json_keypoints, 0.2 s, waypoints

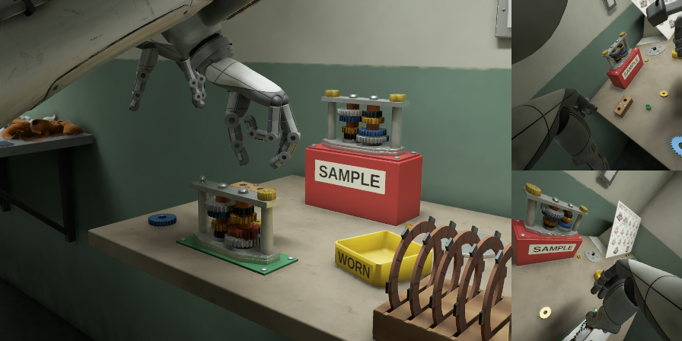R 563 192 134, 0 1 -100, 80 -60 0, 32, tips 15 26 134, 25 75 136, 7 75 135, -11 43 71. L 500 480 189, 0 0 -100, -100 0 0, 104, tips 9 10 133, 25 -112 135, 6 -113 135, -11 -113 131. Camera 236 -559 303, 38 90 -23, 92 -39 -1
{"right": {"points": [562.5, 191.2, 254.2, 541.8, 207.6, 134.3, 583.4, 176.4, 134.1], "thumb": [14.6, 26.4, 134.0], "index": [25.4, 74.6, 135.6], "middle": [6.6, 74.6, 135.2], "ring": [-10.7, 43.5, 71.0]}, "left": {"points": [500.6, 480.1, 309.2, 438.4, 479.9, 189.3, 562.1, 479.9, 189.0], "thumb": [8.8, 9.9, 133.1], "index": [24.9, -112.5, 134.8], "middle": [6.5, -112.6, 135.3], "ring": [-11.4, -113.3, 131.3]}}

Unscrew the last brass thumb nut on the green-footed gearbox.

{"right": {"points": [558.3, 176.6, 261.2, 539.5, 194.5, 141.2, 576.3, 157.8, 141.2], "thumb": [14.2, 26.2, 134.0], "middle": [6.6, 73.9, 135.1], "ring": [-10.7, 43.8, 70.6]}, "left": {"points": [500.7, 479.7, 309.2, 438.7, 479.6, 189.3, 562.4, 479.6, 189.1]}}
